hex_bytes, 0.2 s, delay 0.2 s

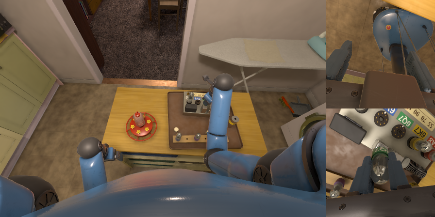R 252 654 425, 2 98 22, 78 -15 61, 27. L -261 719 126, 0 100 0, 100 0 10, 94. Base. Camera 836, 0 86 50, 100 0 0

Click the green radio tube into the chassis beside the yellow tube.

8998D693B8C06EE925FE4800800800800800800000800800800
